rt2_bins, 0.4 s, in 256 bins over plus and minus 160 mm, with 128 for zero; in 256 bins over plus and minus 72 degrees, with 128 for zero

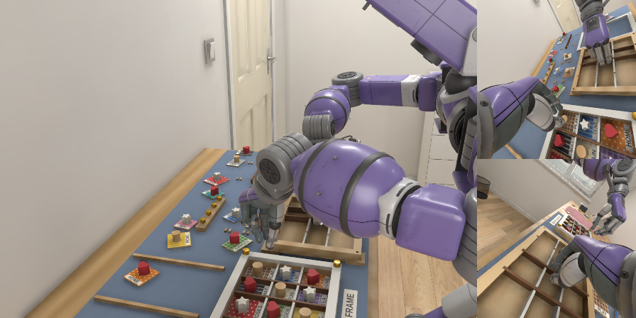R 376 57 31, -2 10 -99, -6 99 10, 4, tips 15 38 124, 24 57 126, 6 56 126, -10 43 56. L 451 284 105, 0 1 -100, -65 76 1, 12, tips 15 -33 125, 23 -60 125, 7 -60 125, -10 -40 66. Base. Camera 280 935 531, 29 -88 -37, -95 -30 -5

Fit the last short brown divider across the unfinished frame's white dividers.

0 128 128 161 123 127 128 226 128 125 128 128 131 128 128 132 128 128 126 133 128 128 128 128 128 128 223 128 128 128 128 128 128 128 128 128 128 128 128 128 128 128
